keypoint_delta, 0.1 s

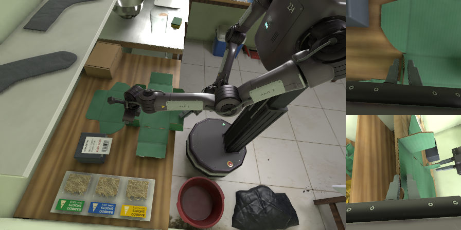R 130 819 504, -76 33 -56, -42 -91 3, 13. L -151 763 435, -25 97 1, 7 0 100, 17. Base. Camera 824, 8 85 53, 100 -10 0

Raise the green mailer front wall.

R500501500499496500503504500 L501500500497500496498500505 B500500500
